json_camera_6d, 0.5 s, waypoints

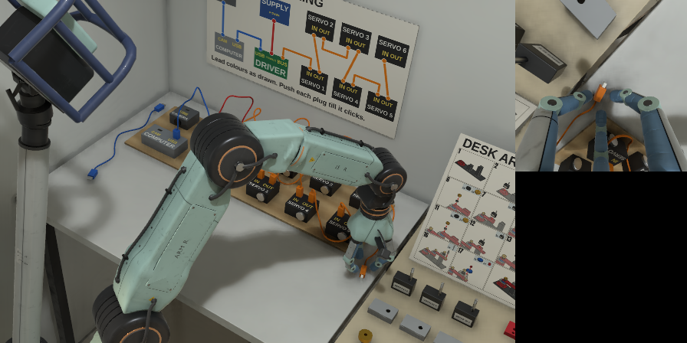R 227 195 1539, -6 77 63, -93 -27 24, 31, tips 0 -24 147, 20 12 147, -20 12 147. Base. Camera 1152, 5 -77 -64
{"arm": {"position": [0.227, 0.195, 1.539], "rotation": [-0.354, 0.576, -0.736, -0.933, -0.266, 0.241], "gripper": 0.031, "thumb": [0.000, -0.024, 0.147], "index": [0.020, 0.012, 0.147], "middle": [-0.020, 0.012, 0.147]}, "base": [0.000, 0.000, 0.000]}

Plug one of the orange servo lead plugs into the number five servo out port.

{"arm": {"position": [0.228, 0.184, 1.530], "rotation": [-0.382, 0.560, -0.735, -0.923, -0.272, 0.272], "gripper": 0.029, "thumb": [0.000, -0.022, 0.146], "index": [0.019, 0.011, 0.146], "middle": [-0.018, 0.011, 0.146]}, "base": [0.000, 0.000, 0.000]}
